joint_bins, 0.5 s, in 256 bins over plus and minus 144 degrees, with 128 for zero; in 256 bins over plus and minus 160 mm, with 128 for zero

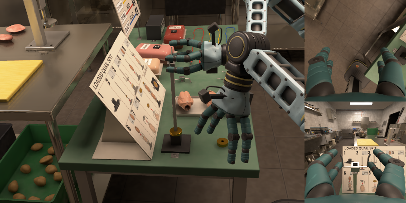R joints 136 4 -112 108 -139 84 25, 539 55 312, 100 2 -2, 2 -100 1, 81, tips 19 -49 131, 19 49 131, -19 40 132, -19 -40 132. L joints 133 66 -102 121 -81 108 -5, 408 301 212, 24 24 -94, 57 -82 -7, 112, tips 19 66 131, 19 -66 131, -19 -66 131, -19 66 131. Torso joints 511. Base. Camera 419 941 729, 18 -83 -53, -98 -16 -9

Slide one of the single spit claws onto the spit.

124 125 124 129 124 131 133 186 128 128 128 128 128 128 128 128 128 128 128 128 128 128 128 128 128 128 128 255 128 128 128 128 128 128 128 128 128 128 128 128 128 128 128 128
